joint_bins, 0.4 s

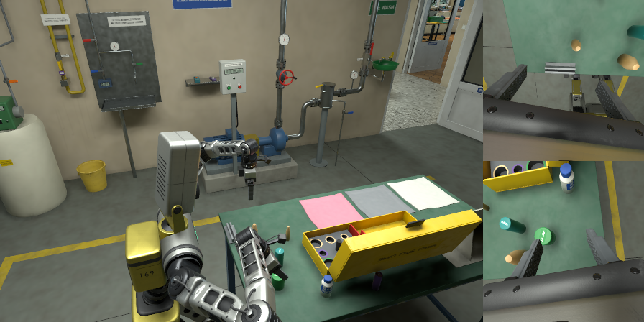R joints 131 58 -107 143 -96 79 82, 364 -178 189, 55 3 -83, 6 -100 0, 70. L joints 115 51 -84 104 -67 110 46, 391 221 252, 0 0 -100, -21 -98 0, 110. Torso joints 366. Base. Camera 27 -861 1037, 26 83 -49, 95 -30 -2

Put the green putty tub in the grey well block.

102 100 115 117 106 105 129 169 128 128 128 128 128 128 128 255 128 128 128 128
